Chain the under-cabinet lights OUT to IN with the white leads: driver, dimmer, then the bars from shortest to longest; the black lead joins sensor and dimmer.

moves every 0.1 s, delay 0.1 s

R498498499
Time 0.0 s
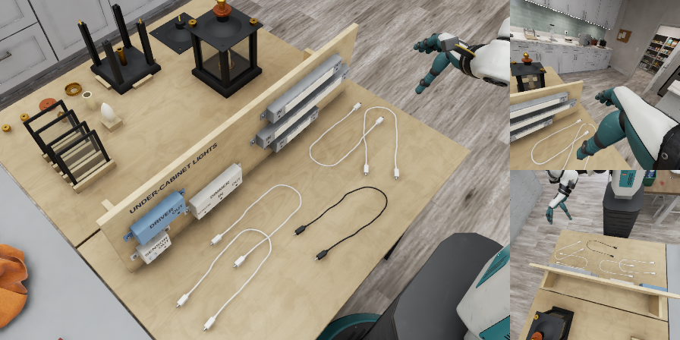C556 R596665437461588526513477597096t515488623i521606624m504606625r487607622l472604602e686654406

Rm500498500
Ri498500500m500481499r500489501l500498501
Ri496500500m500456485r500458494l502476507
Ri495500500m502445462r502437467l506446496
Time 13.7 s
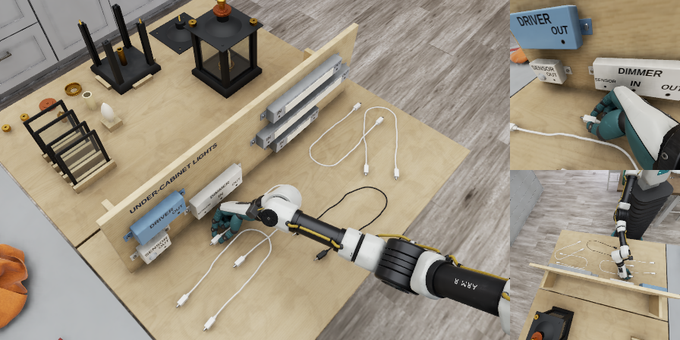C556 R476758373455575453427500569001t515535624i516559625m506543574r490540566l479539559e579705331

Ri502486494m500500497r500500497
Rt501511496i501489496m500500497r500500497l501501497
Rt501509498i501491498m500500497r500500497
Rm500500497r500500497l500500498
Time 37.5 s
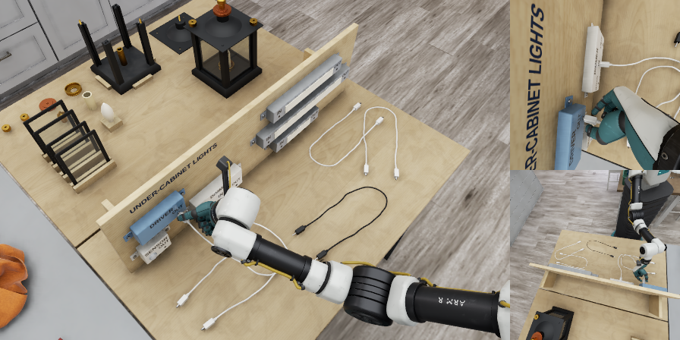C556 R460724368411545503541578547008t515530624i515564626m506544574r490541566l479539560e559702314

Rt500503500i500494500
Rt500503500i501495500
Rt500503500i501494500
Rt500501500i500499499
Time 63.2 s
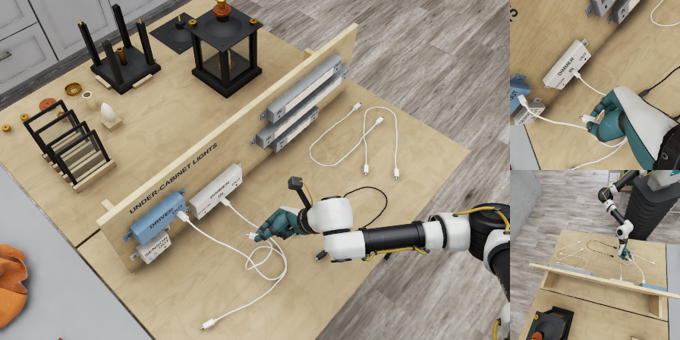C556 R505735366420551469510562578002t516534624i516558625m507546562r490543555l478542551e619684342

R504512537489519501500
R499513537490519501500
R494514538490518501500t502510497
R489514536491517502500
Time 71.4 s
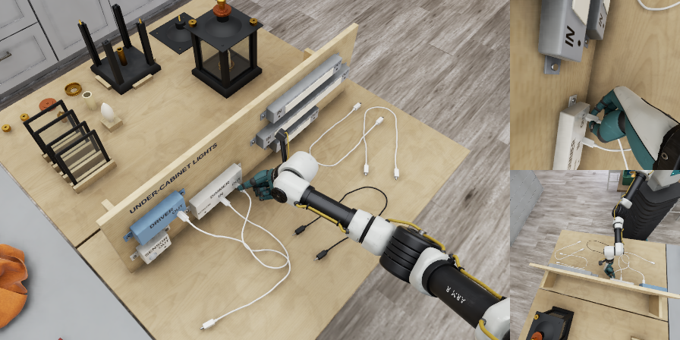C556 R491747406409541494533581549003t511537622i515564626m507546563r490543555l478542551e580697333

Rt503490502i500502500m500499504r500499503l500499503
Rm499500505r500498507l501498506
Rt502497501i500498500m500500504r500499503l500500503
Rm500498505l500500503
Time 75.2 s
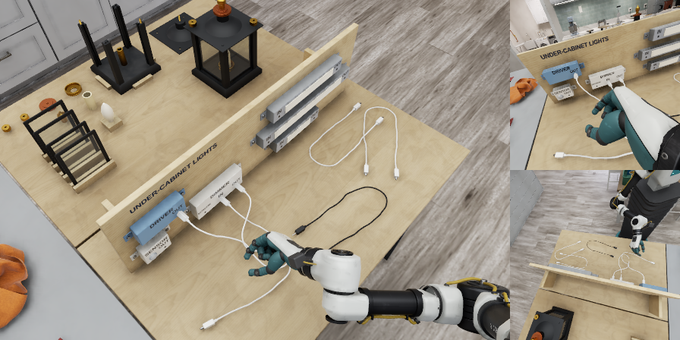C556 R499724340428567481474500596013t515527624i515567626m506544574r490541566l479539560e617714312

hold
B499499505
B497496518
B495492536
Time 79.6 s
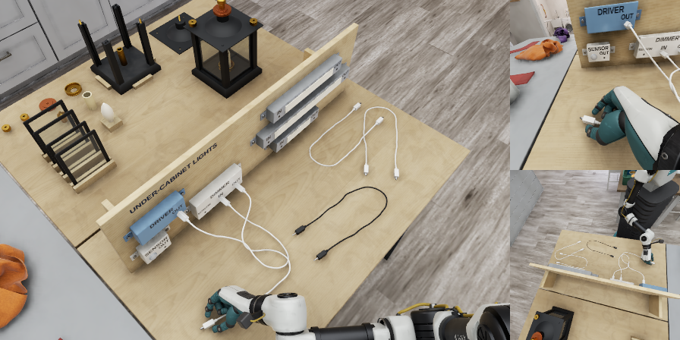C556 R476758317444575466449500586013t515527624i515567626m506544574r490541566l479539560e596724303

hold
hold
Rt500504501i501494500
hold
Rt500505500i501493500
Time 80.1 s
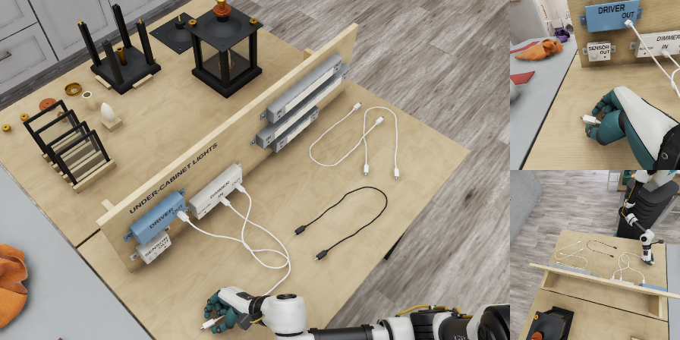C556 R476758317443575466449500586010t516529625i515564626m506544574r490541566l479539560e596724302

Rt499506500i500494500
Rt499507500i500494500
Ri501493500
Rt499506498i501494498
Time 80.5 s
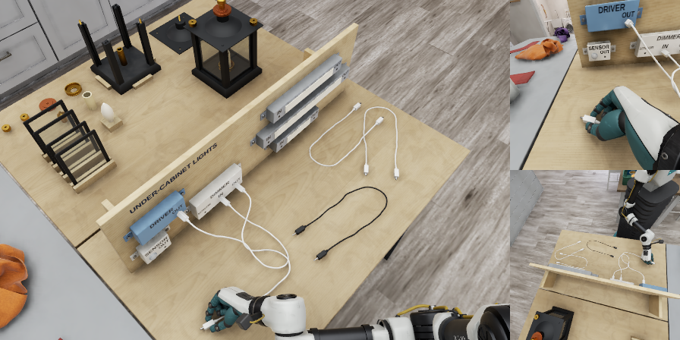C556 R476758317443575466449500586003t516533626i516558627m506544574r490541566l479539560e596724302

Rt500514494i502486494m500500497r500500498l500501498
Rt501522491i504478490r500500497l500500497
Rt501525490i504477489m500500497l501500497
Rm500500497r500500497l501500497
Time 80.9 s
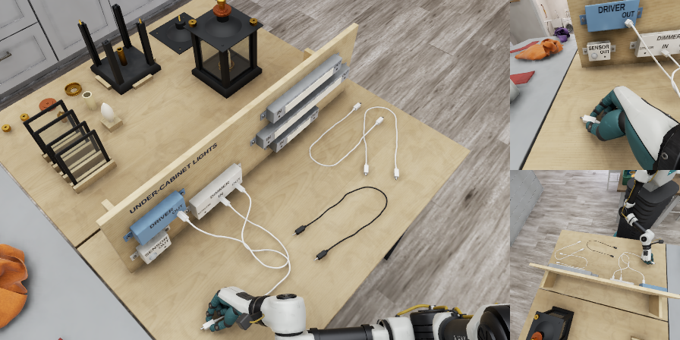C556 R476759317443575466449500586001t516534624i516557626m506544572r490541564l479539557e596724302

Rm500500497r500500497
Rt501521492i502479491m500500497l500500498
Rt502523491i502477489m500500497r500500497l500500498
Rm500500497l500500498
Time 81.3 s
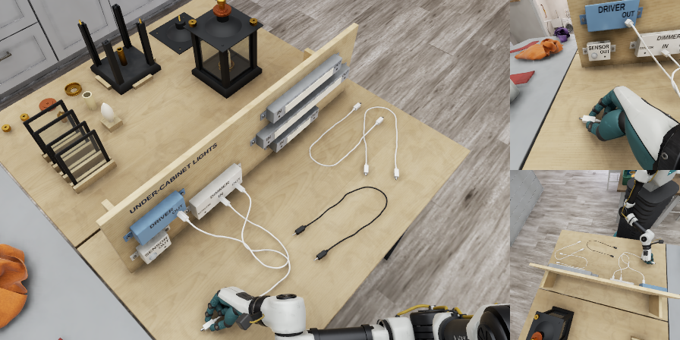C556 R476759317443575466449501586000t516535624i517557626m506544568r491540561l479539555e596724302

Rm500500497r499500497l500501498
R500499500m500500497l500501498
R502491500
R504481500500501500500t502521492i504480491m500501498r500501498l500501499
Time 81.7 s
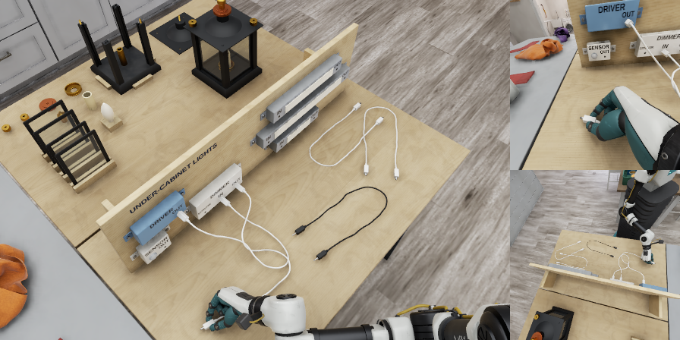C556 R476758317444575466449501586001t516535624i516556626m506544565r490540558l479540552e596724303

R506472498496504500500t501514496i503486495m500501498l500501499
R510469497491508500500t501511497i502489497
R514470495487512500500i502489496r500502499
R517475492483515500500
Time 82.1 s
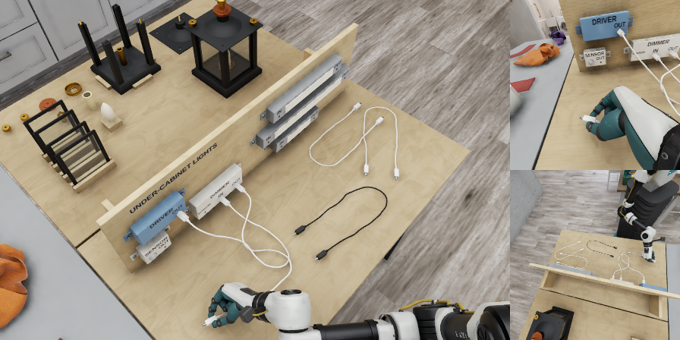C556 R480746316440571464459511590002t516534625i516557626m506545563r490542556l478541551e599723306

R518480491481518500500t501513496i502487495
R517484490481519500500t501515495i502485494
R515488490482517500500t502517494i503483493
R513491491484515499500t501516495i502484494
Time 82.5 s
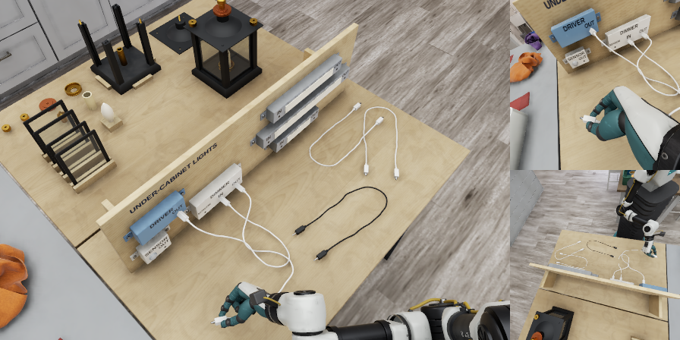C556 R486739313431562463480533592002t516534625i516557626m506545563r490543556l478541551e603723304

R510493493488512499500t501513496i502487496
R506495494492508500500t501511496i502489496
R503497497496504500500i502488496
R501498498t501511497
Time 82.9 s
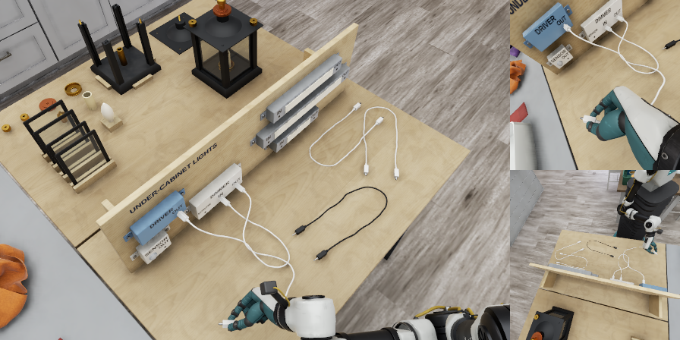C556 R490737311425556465494548588002t516534624i516557626m506545562r490543556l478541551e604724301

hold
hold
hold
B499498499
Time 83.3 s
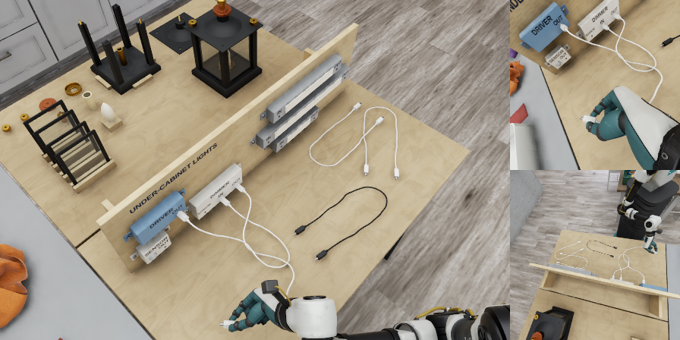C556 R490737311425556465495548588002t516534625i516557626m506545562r490543556l478541551e604724301

B497495498
B495490496
B493486494
B491482491
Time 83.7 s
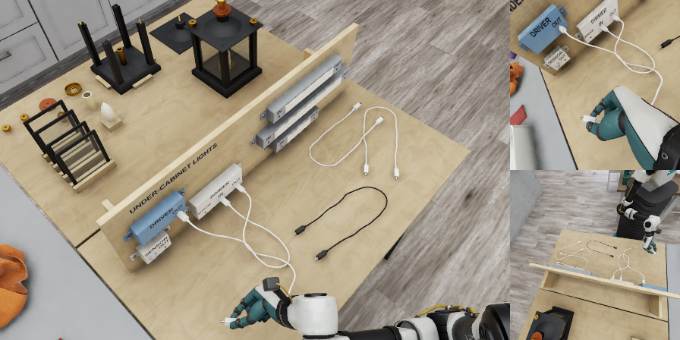C556 R492737314425556465496548588002t516534625i516557626m506545562r490543556l478541551e606723305

B489478490
B487474489
B486471487
B484469486
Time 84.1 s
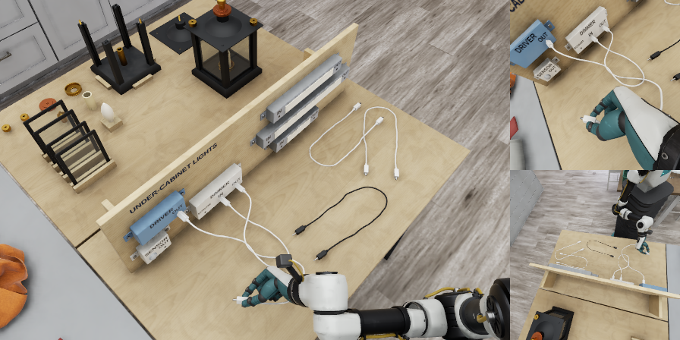C556 R499737328424556468498548588002t516534625i516557626m506545562r490543556l478541551e614724316

B483466485
B481464484
B480462483
B480462483
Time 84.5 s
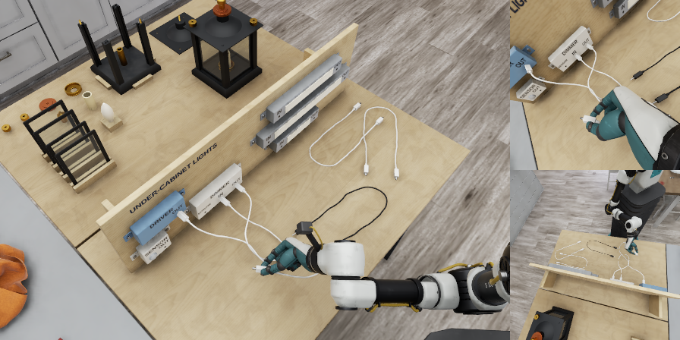C556 R511737348423556471503548588002t516534625i516557626m506545562r490543556l478541551e625724331

B480460482
B480460482
B480460482
B480461482
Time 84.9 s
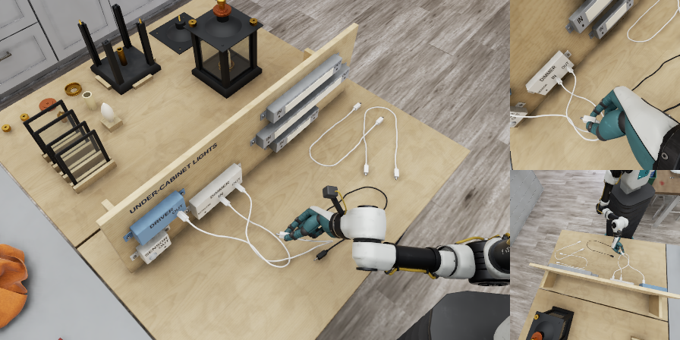C556 R526737370421556476507548587002t516534625i516557626m506545562r490543556l478541551e639724347

B480462483
B481463483
B482465484
B483467485
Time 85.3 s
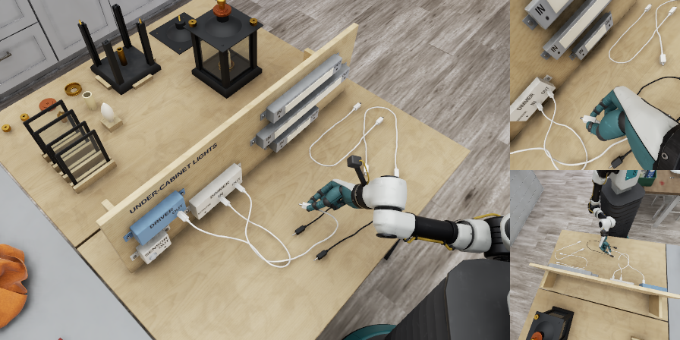C556 R542737391420556480512548587002t516534625i516557626m506545562r490543556l478541551e652724361

B485470487
Rt502512497 B487474488
B488477490
B490480491
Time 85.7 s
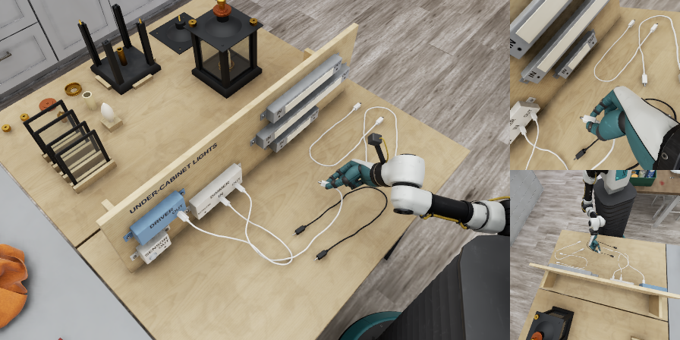C556 R554737406419556483515548586002t516534625i516557626m506545562r490543556l478541551e663724370

B492484493
B494488495
B496492497
hold
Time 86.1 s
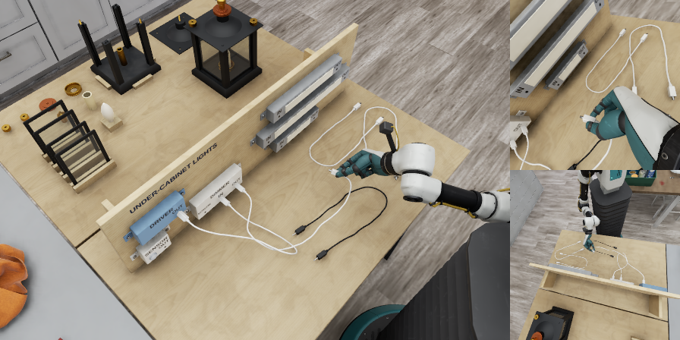C556 R560737413419556484517548586002t517534625i516557626m506545562r490543556l478541551e668724375

hold
hold
hold
hold
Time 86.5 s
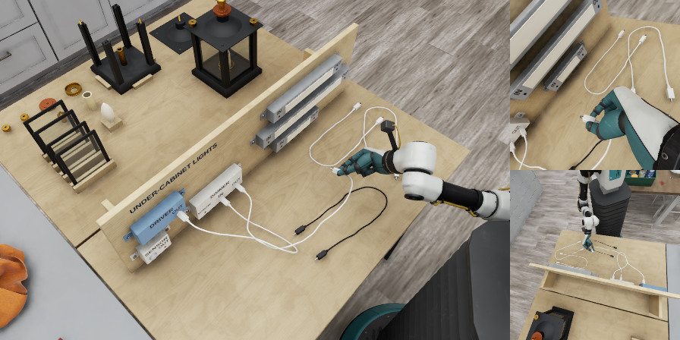C556 R560737413419556485517548586002t517534625i516557626m506545562r490543556l478541551e668724375

hold
R494500503497503501500
R487501507494507501500
R480503511490511502500
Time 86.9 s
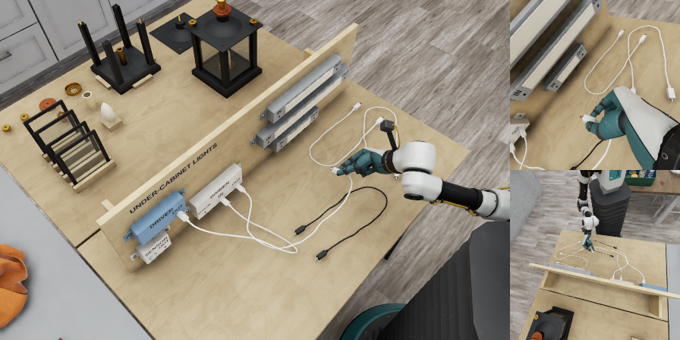C556 R558737415417555486520552583002t517534625i516557626m506545562r490543556l478541551e665724376

R476506515487515502500
R473509517485517502500
R471510519485518503500
R469511521485519503500t500512495i502487495
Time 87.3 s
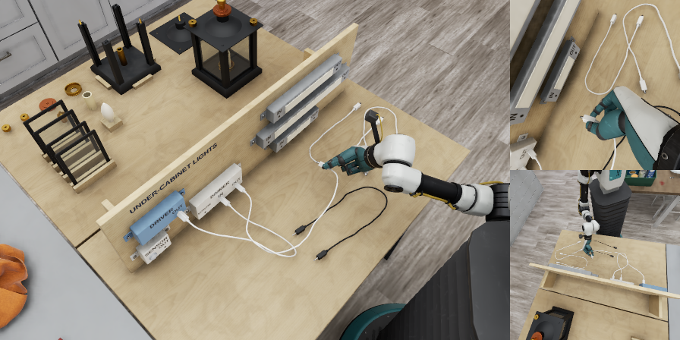C556 R548740421414550494534566567002t517534625i516557626m506545562r490543556l478541551e651724380

R468512522486518503500t501515495i503485494
R470511521488514502500t501517494i503482493
R474510520491511501500t501519493i503481492
R479507516494507501500t502522492i504479491
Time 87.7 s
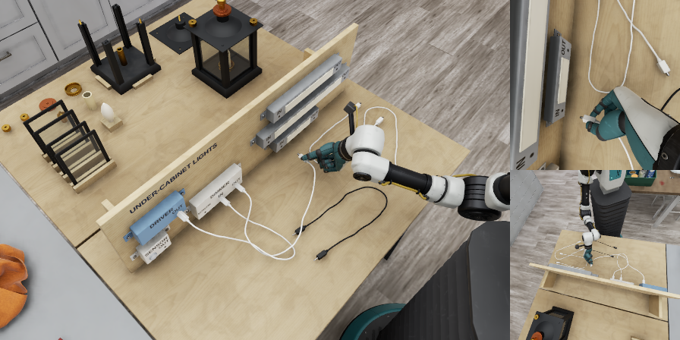C556 R535746431412547505544579543002t517534625i516557626m506545562r490543556l478541551e635721384

R484505512497504501500t502524491i505477490
R490501508
R494500505t501516494i503483493
Rt500510497i502488496l500501500
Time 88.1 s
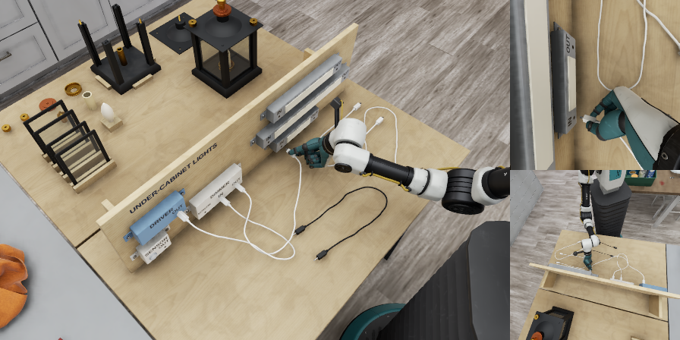C556 R529748437412546508546581537001t517535624i516557626m506545562r490543556l478541551e629719386

hold
Rt500511497
Ri502488496
R500498499
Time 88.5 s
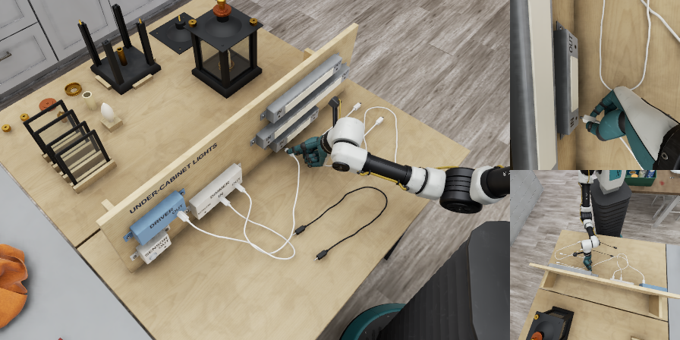C556 R528748437412546508546581538002t516534625i516557626m506545562r490543556l478542551e629719386

hold
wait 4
R502498499
hold
hold
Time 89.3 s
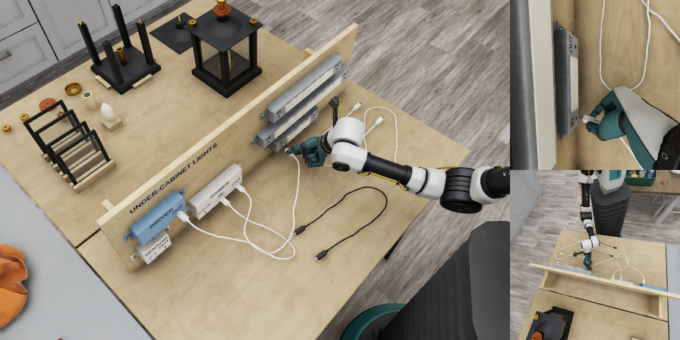C556 R529748437412546508546581538002t516534625i516557626m506545562r490543556l478542551e629719386

hold
R500498500500496500500
R499498502500493500500
R499497503500491501500
R499497502501492501500
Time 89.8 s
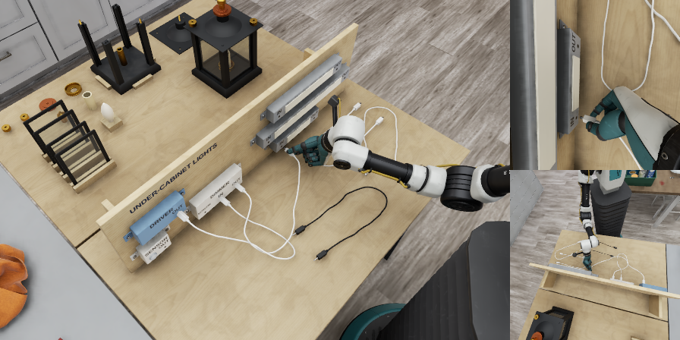C556 R528748438411546502543581540002t516534625i516557626m506545562r490543556l478542551e630718389

R498498502501495500500
R496498503500498500500
R495497503
R495497502
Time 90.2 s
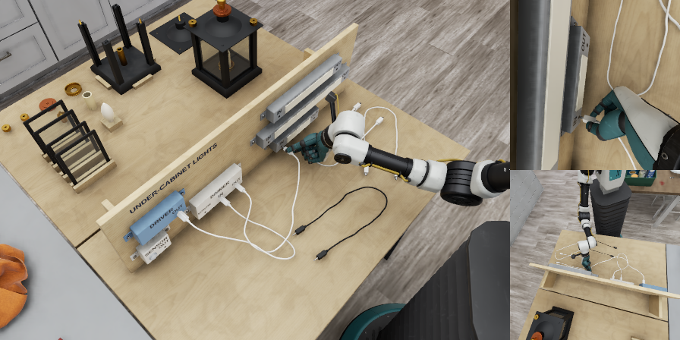C556 R527748439411546496540581543002t516534625i516557626m506545562r490543556l478542551e629717391

R496497501t501513496i502487495
R497497501t502515495i502485494
Rt503517494i503483493
Rt503519493i504480492
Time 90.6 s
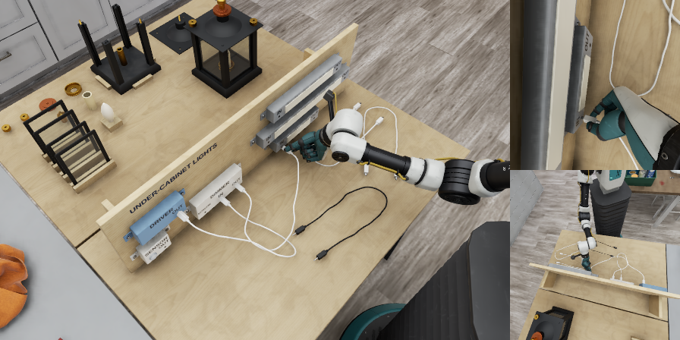C556 R526748440411546496540581543001t515535625i516557626m506545562r490543556l478542551e628716391

Rt503521492i504478491
Rt503522491i503476489
Rt505522491i500475488
Ri502476489
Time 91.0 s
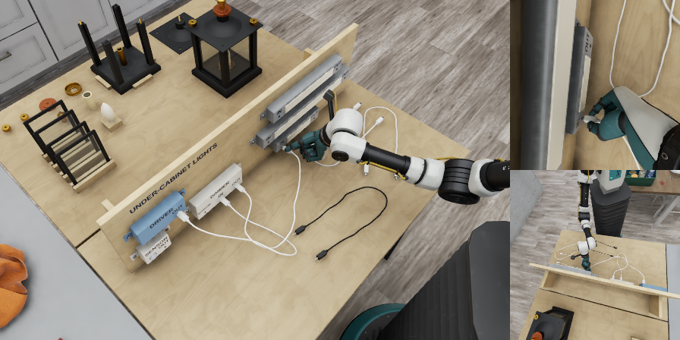C556 R526748440411546496540581543001t514536624i517557626m506545562r490543556l478542551e628716391

hold
hold
hold
R495498500
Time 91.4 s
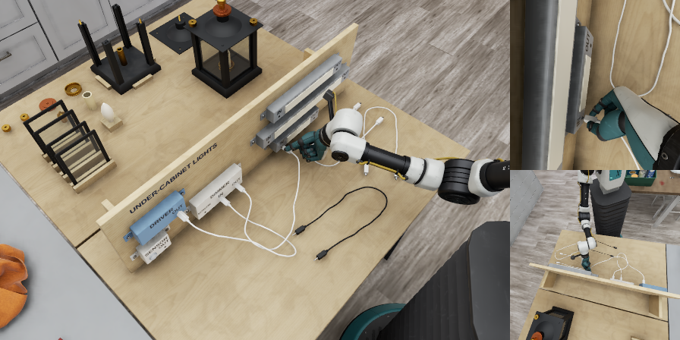C556 R526748440411546496540581543000t515536624i518557626m506545562r490543556l478542551e628716391

R493498500t507531486i504467482
R492496501t508533484i505464479
R491495502t509534483
R490494502
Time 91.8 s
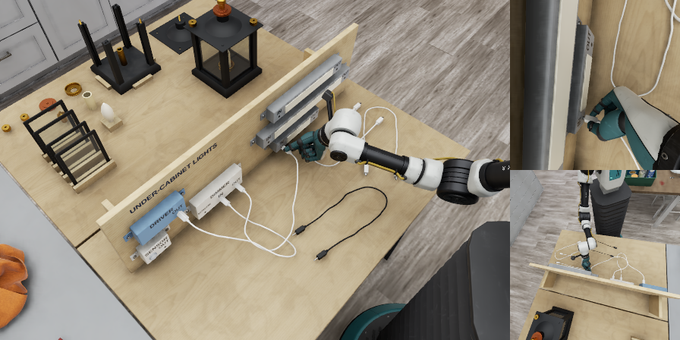C556 R525748440411546496540581543000t514536624i516557626m506545562r490543556l478542551e626716391

R488494501i508465480
hold
Rt505534483i508464480
R490495502
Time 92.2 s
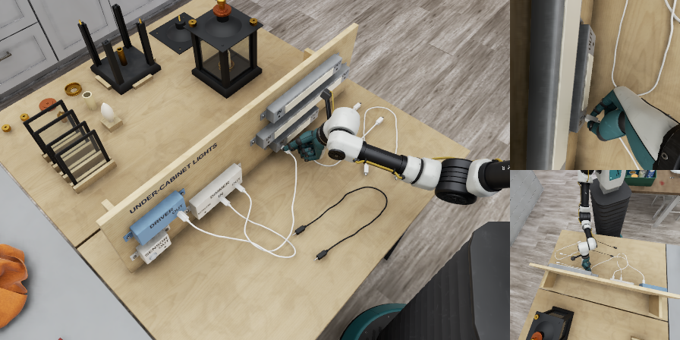C556 R525747440412547496541581543000t514537624i516558626m506545562r490543556l478542551e625716390

hold
hold
hold
R492496502
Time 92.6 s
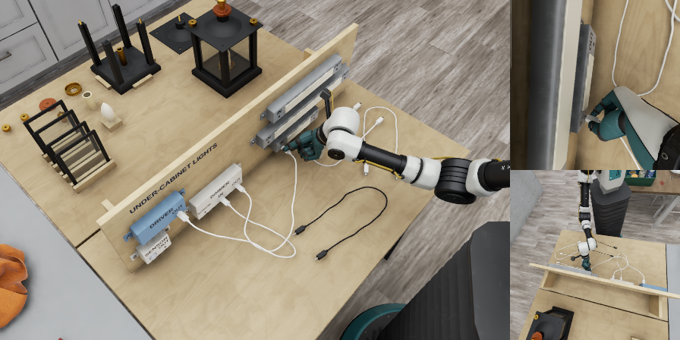C556 R525747440412547496541581543000t512537623i516558626m506545562r490543556l478542551e625715391

R493497502t507534482i508462478
R493496503
R492496503
R491495502
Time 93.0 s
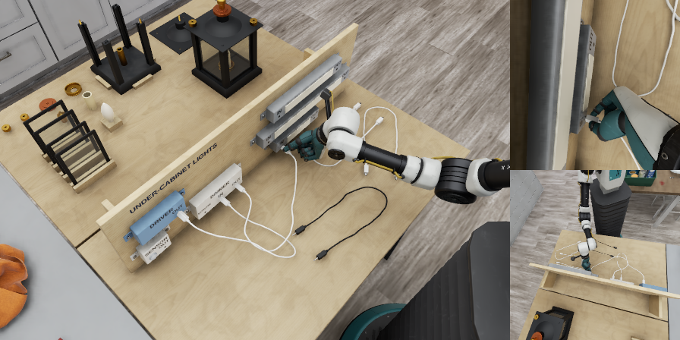C556 R524748441412547496541581543000t512538623i516559626m506545562r490543556l478542551e625715391

R491494501
R490494501
R490494501t509532484
hold
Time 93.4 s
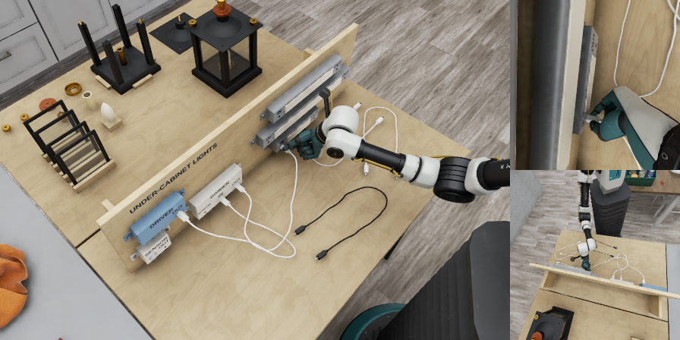C556 R524747441412547496541581543000t510539622i515560626m506545562r490543556l478542551e624715391

R490495501
hold
hold
R496497500
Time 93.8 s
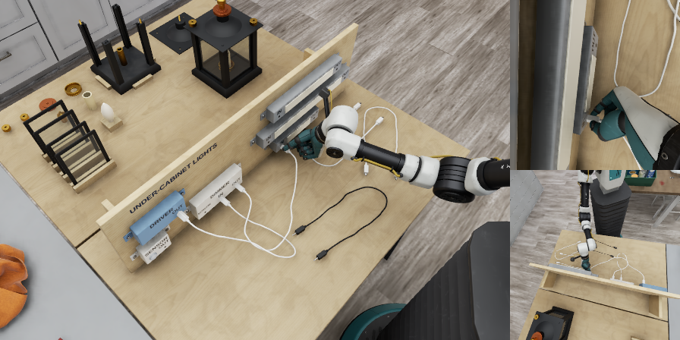C556 R524747441412547496541581543000t510539623i515560626m506545562r490543556l478542551e624715391

R502499499t507525489i506469486
R502499499t502509497i502489497
Rt499500499i500502500
Rt499498499i499504500
